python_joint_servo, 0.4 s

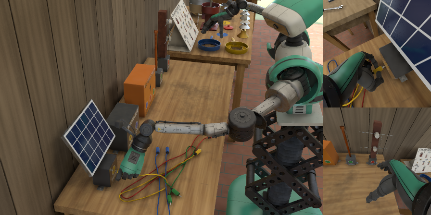R joints 114 109 -83 124 -91 67 -129, 425 -402 1083, 19 39 -90, 91 -42 0, 96, tips 15 -12 123, 21 106 124, 4 106 125, -13 107 122, -28 104 102. L joints 73 53 -61 52 51 -66 95, 646 546 853, 34 -26 -90, -9 -97 25, 2, tips 22 -34 106, 21 -58 108, 6 -45 63, -10 -43 56, -22 -42 51. Torso joints 229. Base. Camera 278 1527 1807, 18 -83 -53, -98 -22 0
right.servo_j([1.990, 1.894, -1.456, 2.167, -1.586, 1.176, -2.256])
right.gripper.move(0.096)
right.move_thumb(0.015, -0.012, 0.123)
right.move_index(0.021, 0.106, 0.124)
right.move_middle(0.004, 0.106, 0.125)
right.move_ring(-0.013, 0.107, 0.122)
right.move_little(-0.028, 0.104, 0.102)
left.servo_j([1.271, 0.930, -1.071, 0.903, 0.898, -1.159, 1.654])
left.gripper.move(0.002)
left.move_thumb(0.022, -0.034, 0.106)
left.move_index(0.021, -0.058, 0.108)
left.move_middle(0.006, -0.045, 0.063)
left.move_ring(-0.010, -0.043, 0.056)
left.move_little(-0.022, -0.042, 0.051)
torso.move(0.229)
base.move(0.000, 0.000, 0.000)

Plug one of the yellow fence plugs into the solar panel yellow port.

right.servo_j([1.989, 1.891, -1.457, 2.164, -1.586, 1.175, -2.256])
left.servo_j([1.307, 0.865, -1.070, 0.803, 0.882, -1.154, 1.626])
left.gripper.move(0.000)
left.move_thumb(0.022, -0.045, 0.101)
left.move_index(0.021, -0.046, 0.101)
left.move_ring(-0.011, -0.043, 0.056)
left.move_little(-0.021, -0.041, 0.052)
